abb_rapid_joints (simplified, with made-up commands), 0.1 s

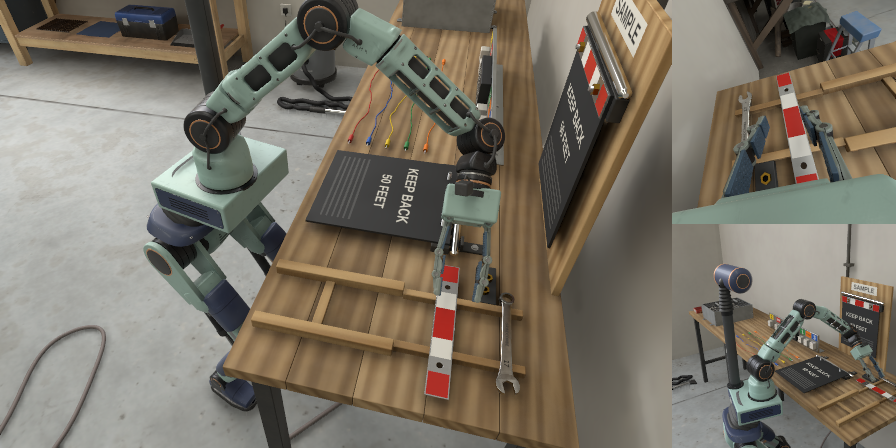R joints -13 42 -4 86 -55 63 -62, 632 -104 91, 17 -73 -66, -97 -23 0, 56. Torso joints 285. Base. Camera 696 -689 750, -35 65 -67, 89 46 -1
MoveAbsJ [-12.8,42.0,-3.6,86.2,-54.7,62.6,-61.9], v10, fine, tool0;
g_MoveTo 56.3;
Set_torso [284.8];
Set_base [0.0,0.0,0.0];

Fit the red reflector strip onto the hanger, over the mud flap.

MoveAbsJ [-12.6,42.4,-3.9,87.2,-55.2,61.5,-61.0], v50, fine, tool0;
Set_base [-0.2,0.0,0.0];
